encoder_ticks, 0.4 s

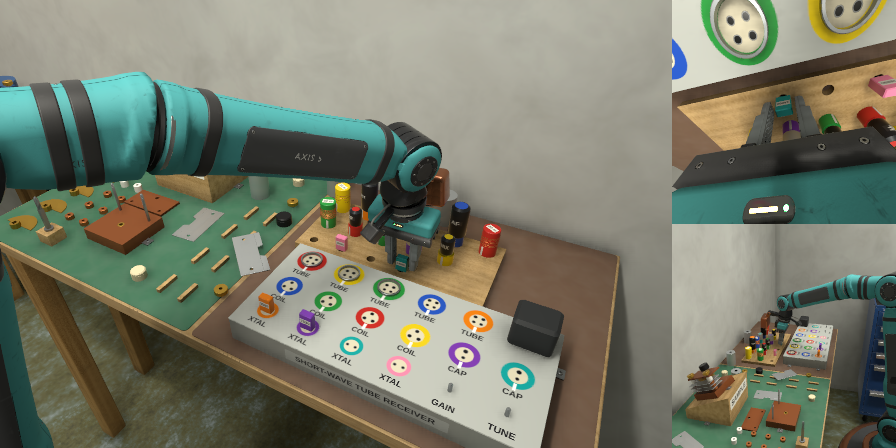R joints 10 7 105 4 61 -30, 722 -106 37, 13 4 -99, -30 95 0, 31. Camera 187 -498 598, 55 58 -59, 72 -69 -1
2166,2123,3248,2096,2738,1710,31

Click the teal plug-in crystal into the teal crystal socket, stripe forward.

2166,2117,3234,2096,2758,1711,0
